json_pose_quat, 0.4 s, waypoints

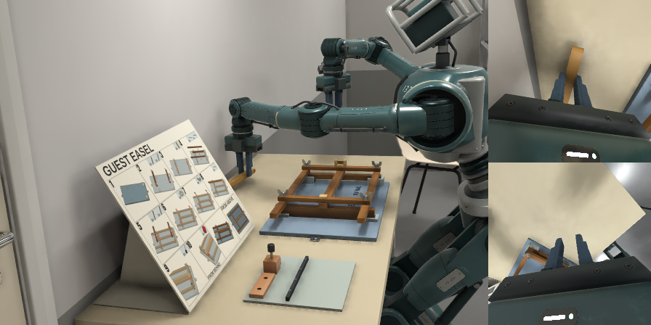R 362 -162 975, 0 -1 -100, -65 -76 1, 24. L 617 41 818, 0 -1 -100, -99 17 0, 17. Base. Camera 63 1736 1323, 30 -92 -26, -95 -30 -6
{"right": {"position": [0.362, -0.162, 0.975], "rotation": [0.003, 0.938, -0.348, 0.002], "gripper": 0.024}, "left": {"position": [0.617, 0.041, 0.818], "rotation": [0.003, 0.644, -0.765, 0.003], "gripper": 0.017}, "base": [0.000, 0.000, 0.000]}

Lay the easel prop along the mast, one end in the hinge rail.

{"left": {"position": [0.576, 0.033, 0.890], "rotation": [0.003, 0.661, -0.751, 0.000], "gripper": 0.000}}
